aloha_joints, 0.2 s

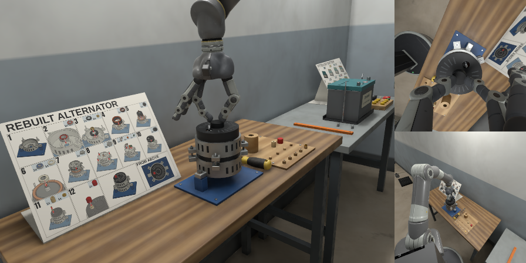R joints 24 38 -13 95 -4 56 -17, 547 -326 206, 0 0 -100, 77 -64 0, 16, tips 0 -20 176, 30 109 169, 0 19 178, -30 109 169. Torso joints 858. Base. Camera 900 428 433, -34 -88 -31, -92 38 -7
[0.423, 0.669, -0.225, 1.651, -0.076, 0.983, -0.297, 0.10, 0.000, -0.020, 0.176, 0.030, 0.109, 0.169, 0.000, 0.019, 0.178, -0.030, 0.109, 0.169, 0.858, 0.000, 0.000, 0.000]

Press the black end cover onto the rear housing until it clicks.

[0.424, 0.669, -0.224, 1.649, -0.076, 0.986, -0.298, 0.15, 0.000, -0.024, 0.176, 0.030, 0.124, 0.158, 0.000, 0.022, 0.178, -0.030, 0.124, 0.158, 0.858, 0.000, 0.000, 0.000]
